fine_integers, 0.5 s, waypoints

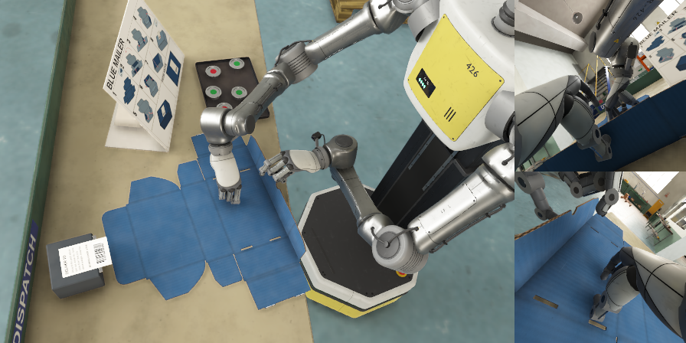R 601 -104 3, 0 0 -100, 7 100 0, 20, tips 16 24 119, 18 73 120, 7 47 79, -11 44 70. L 507 -74 90, 76 1 -65, -65 0 -76, 42, tips 12 -6 125, 17 -81 123, 6 -47 80, -11 -43 72. Base. Camera 891 475 1141, -29 -46 -84, -92 38 11
60070,-10447,295,1148,31353,-13,1968,1563,2437,11949,1795,7341,12005,674,4710,7871,-1079,4364,7046,50693,-7398,9025,-17119,17005,-7849,4152,1217,-617,12479,1680,-8067,12335,627,-4710,8013,-1060,-4346,7173,0,0,0

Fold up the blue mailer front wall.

59709,-10536,-1108,1147,31430,-29,2550,1466,2144,12234,1701,7885,12327,674,4713,7885,-1079,4407,6997,51046,-7125,8921,-17098,16989,-7866,2281,1622,-2542,12239,1655,-8112,12294,645,-4709,7932,-1085,-4347,7205,6,-4,3
